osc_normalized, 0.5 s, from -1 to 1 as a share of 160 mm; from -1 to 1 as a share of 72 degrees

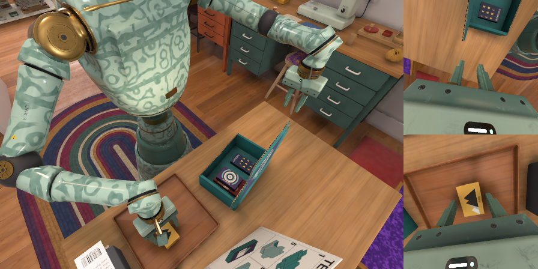R 434 -347 40, 21 -2 -98, -16 -99 -1, 66. L 534 189 234, -1 -10 -99, -100 -1 1, 30. Base. Camera 630 -404 746, -39 47 -79, 77 63 0

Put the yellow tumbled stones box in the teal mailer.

[-0.003, 0.001, -0.077, 0.000, 0.000, 0.000, 0.30, 0.000, 0.000, 0.000, 0.000, 0.000, 0.000, 0.45, 0.000, 0.000, 0.000]
